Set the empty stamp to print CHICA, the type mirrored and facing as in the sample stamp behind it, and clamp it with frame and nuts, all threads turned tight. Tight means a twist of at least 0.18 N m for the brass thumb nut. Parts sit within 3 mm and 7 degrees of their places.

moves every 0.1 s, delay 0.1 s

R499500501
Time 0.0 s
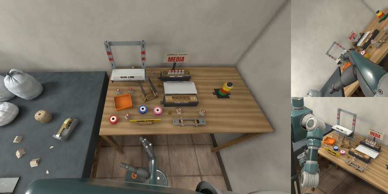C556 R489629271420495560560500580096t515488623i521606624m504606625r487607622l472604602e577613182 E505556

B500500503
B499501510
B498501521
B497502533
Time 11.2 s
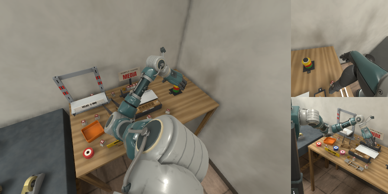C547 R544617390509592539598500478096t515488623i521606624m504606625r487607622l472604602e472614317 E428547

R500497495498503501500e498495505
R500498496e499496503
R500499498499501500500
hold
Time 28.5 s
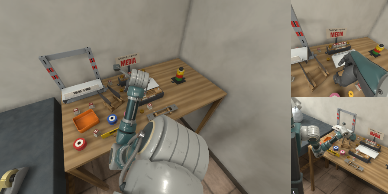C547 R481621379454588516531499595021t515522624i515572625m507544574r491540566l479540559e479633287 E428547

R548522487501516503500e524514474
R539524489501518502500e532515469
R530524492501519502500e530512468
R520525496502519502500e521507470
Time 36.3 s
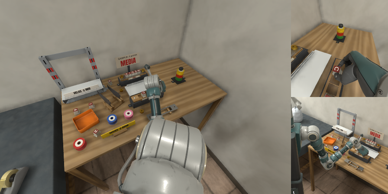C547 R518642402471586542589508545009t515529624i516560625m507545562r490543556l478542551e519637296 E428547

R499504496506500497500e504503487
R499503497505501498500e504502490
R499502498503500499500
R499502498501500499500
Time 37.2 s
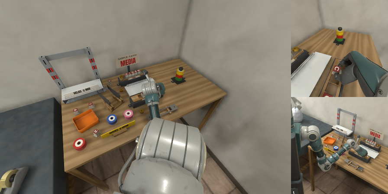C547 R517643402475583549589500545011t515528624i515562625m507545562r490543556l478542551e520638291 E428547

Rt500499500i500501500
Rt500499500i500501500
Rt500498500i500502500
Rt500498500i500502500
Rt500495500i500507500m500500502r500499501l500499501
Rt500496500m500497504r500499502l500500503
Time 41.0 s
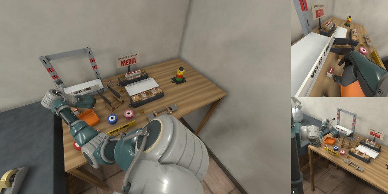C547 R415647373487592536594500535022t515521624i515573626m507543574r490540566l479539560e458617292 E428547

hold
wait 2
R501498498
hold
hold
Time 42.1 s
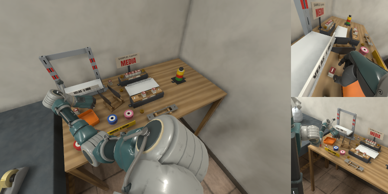C547 R413651376488593536594500533022t515521624i515573626m507543574r490540566l479539560e457615295 E428547

R498512506
R499510503
R500505500
hold
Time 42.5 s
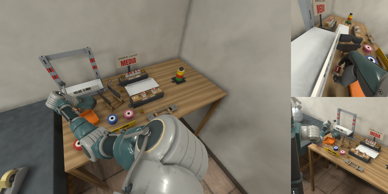C547 R413656378488593536595500532022t515521624i515573626m507543574r490540566l479539560e457614297 E428547

hold
Rt500503500i500496500
R501499499t500505500i500494500
Rt500505500i500494500
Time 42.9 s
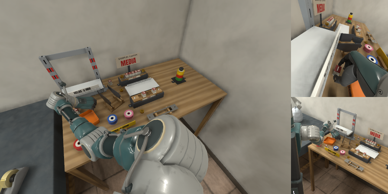C547 R413656378488593536595500532016t515525624i515569626m507543574r490540566l479539560e457614297 E428547

Rt500504500i500494500
Rt500504500i501494500
Rt500504500i501494500
Rt500499500i500498500
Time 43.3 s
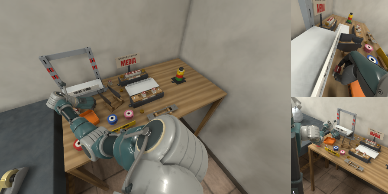C547 R413656378488593536595500532011t515528625i516564626m507543574r490540566l479539560e457614297 E428547

Rt500505499i500494498r500500499l500500499
Rt501511497i501489496m500500497r500500497l500500497
Rt501516495i502486495
Rm500500497r500500497l501500497
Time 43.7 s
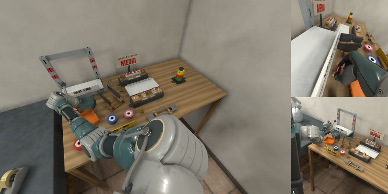C547 R413656378488593536595500532010t515528624i515562625m507544572r490540564l479539557e457614297 E428547

Rt501515496i502486496m500500497r500500497l501501498
Rm500500497l501501498
Rm500500497r500500497l500500498
hold
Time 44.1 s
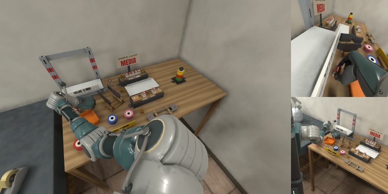C547 R413656378488593536595500532009t515529624i515562626m507544568r490540560l479540554e457614297 E428547

R501497499m500500497r500501497l500500498
R501486499
R501473499
R501459498500498500500t502514496m500500497r500501498l500501498
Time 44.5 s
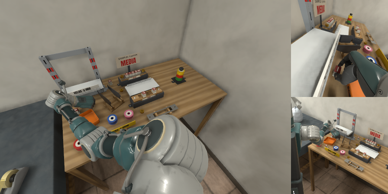C547 R413648378488593536594500533009t515529624i515562626m507544565r490541558l479540553e456614297 E428547

R504451499500496500500
R514451502500491500500e508506505
R525458504500486500500m500501499r499501499l500501499
R533469506500482500500
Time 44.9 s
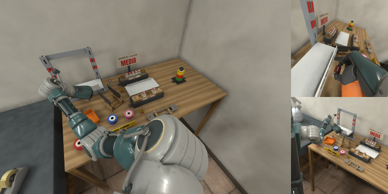C547 R420629379482593533588500547010t515529624i515562626m507544563r490542556l478542551e460616298 E428547

R536476506500481500500
R537480507501480500500
R536480507501480500500
R537481507501481500500
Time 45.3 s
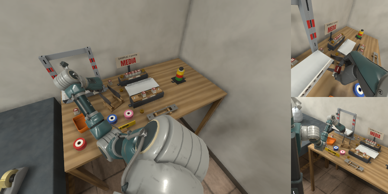C547 R433621382474592528573500568010t515529624i515562626m507545562r489543556l478542550e472624300 E428547

R537481507500481500500
R537481507500481499500e530506516
R536481507500481499500
R536482506500481500500
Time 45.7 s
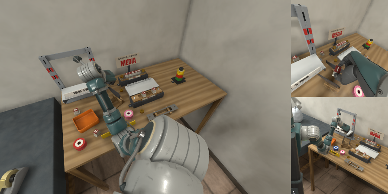C547 R449612385467593518548500588010t515529624i515562626m507545562r489543556l478542550e484627306 E428547

R536483506500480500500
R536484507501480500500
R536484507501481500500
R536484507500481501500
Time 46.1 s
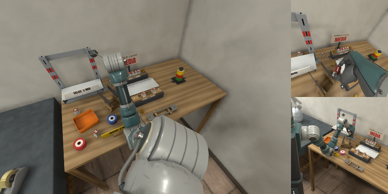C547 R464606388463593508521500598010t515529624i515562626m507545562r489543556l478542550e493627312 E428547

R536485507500480501500
R536486507501480500500
R536486506501481500500
R535486506500481500500
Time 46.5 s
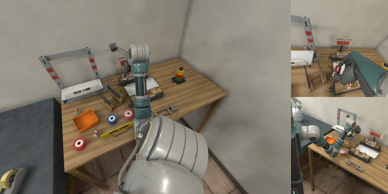C547 R477600391462593499495499600010t515529624i515562626m507545562r489543556l478542550e502623320 E428547

R535487506500481500500e531485522
R536491507500481500500e543486518
R537498507500481500500e548488512
R534517506500483500500e548497498
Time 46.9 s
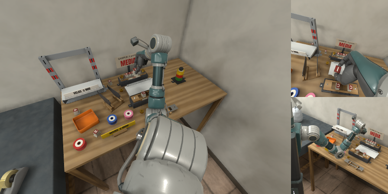C547 R492597394465593488467500594010t515529624i515562626m507545562r489543556l478542550e518617328 E428547

R528535505500487501500e548506484
R520547503500493501500e543511474
R514552501e526515472
R510551500501499500500
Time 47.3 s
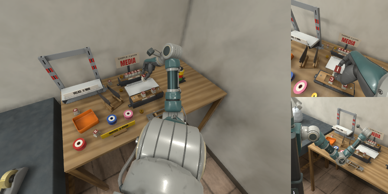C547 R502618396466592483455500589010t515529624i515562626m507545562r489543556l478542550e534621319 E428547

R507546501
R505535501
R504523500
R502511499
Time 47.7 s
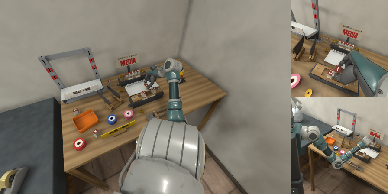C547 R505631396466592483454499589010t515529624i515562626m507545562r489543556l478542550e534626312 E428547

hold
R499500499500499500500
R499499499
hold
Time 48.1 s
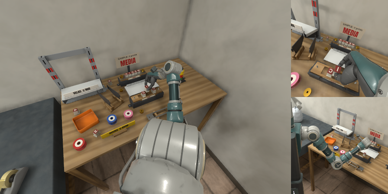C547 R505632396466592483454499589010t515529624i515562626m507545562r489543556l478542550e534626312 E428547

hold
hold
hold
R499499499
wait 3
R500503500500501495500
R500508501499502491500
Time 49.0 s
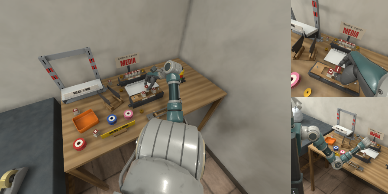C547 R505632397468593483454501589010t515529624i515562626m507545562r489543556l478542550e535626312 E428547

R499511501499501491500
R498513500499500493500
R499514499500500494500
R499513499500500495500
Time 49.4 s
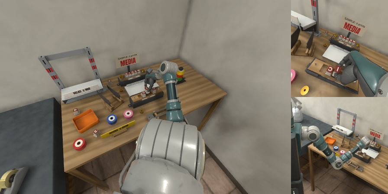C547 R505638397479596482455507589010t515529624i515562626m507545562r489543556l478542550e536626312 E428547

R499509498500500497500
R499504499
R499501499
R498500500
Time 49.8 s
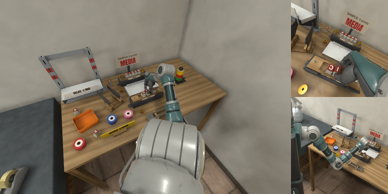C547 R504641397482597482456508589010t516529624i515562626m507545562r489543556l478542550e536626311 E428547

R497500500
R497500500
R498501499500500501500
R500502499500500503500
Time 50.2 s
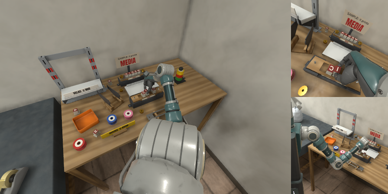C547 R504641398482597482456508589010t515528624i515562626m507545562r489543556l478542550e535626312 E428547

R502502499501500506500
R503503499501500507500
R504503498501500507500
R504503498502501507500
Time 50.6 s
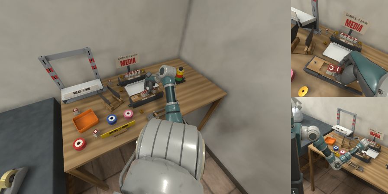C547 R504642397472595482455503589010t516528624i515562626m507545562r489543556l478542550e535627309 E428547

R502503498501501505500
R501502499500500503500
hold
R500501499
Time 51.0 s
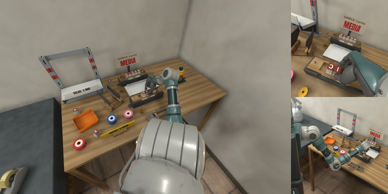C547 R505643397467593484455500589010t516528624i515562626m507545562r489543556l478542550e534628308 E428547

Rt500514496
hold
Rt500511498i502489497
Rt500504499i501496499
Rt500499500i500501500
Rt500499500
Rt500498500i499502500
Rt500498500i499502500
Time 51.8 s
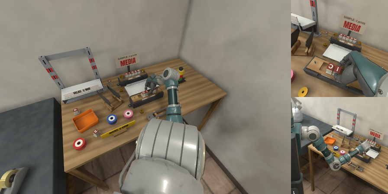C547 R505643397467593483455500589013t516526624i515564626m507545562r489543556l478542550e534628308 E428547

Rt500494500i500507500m500500502r500499501l500499501
Rt500496500r501497503l501497503
Rt499499500m500499507r500498506l500499504
Rm499498508r500499505l501498504
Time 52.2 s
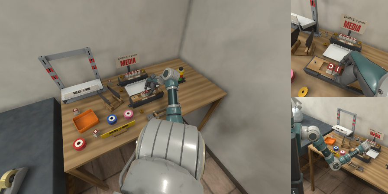C547 R505643397467593483455500589020t516522624i515571626m507544565r490540559l478540553e534628308 E428547

R500497499m499499508l501499505
R500487499m500500502r500500502
R498475499500502500500m500500502r500500502l500501503
R489471495500507500500m500500502r500500502l500500502
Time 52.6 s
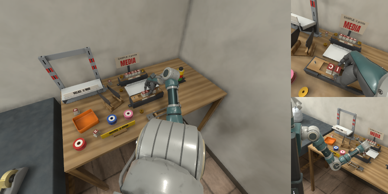C547 R505638397467593484456500590019t515523624i515571626m506543572r490540563l479539558e534627309 E428547

R477474490500512500500t500499500r500500502
R465482486500516500500m500501501r500500502
R458490484500518500500e471513487
R454495483500519500500
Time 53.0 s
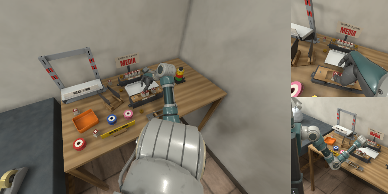C547 R494630393465593491474500596020t515522624i515571626m506543574r490540565l478539559e526631306 E428547

R454495483500519500500t500499500i500501500
R455495484499519500500
R455496484499519500500
R454497483500520500500
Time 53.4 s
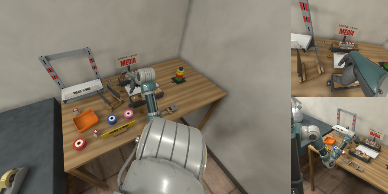C547 R475629387463593500502500600021t515522624i515572626m506544574r490540566l478539559e512635300 E428547

R454497482500520500500
R455497483500519500500
R456498483500519500500e472496498
R456499483500519500500e474495500
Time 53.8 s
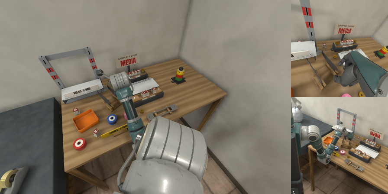C547 R455628381465593511530500595021t515522624i515572626m506544574r490540566l478539559e497635296 E428547

R457500484500519500500e465492496
R455500483500519500500e457490492
R454501482500520500500e456487491
R454501483500520500500
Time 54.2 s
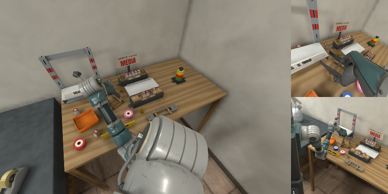C547 R436628374469593521556500583021t515522624i515572626m506544574r490540566l478539559e480631293 E428547

R455501483500519500500
R455502483500519500500
R455504483500519500500
R454511483500518500500
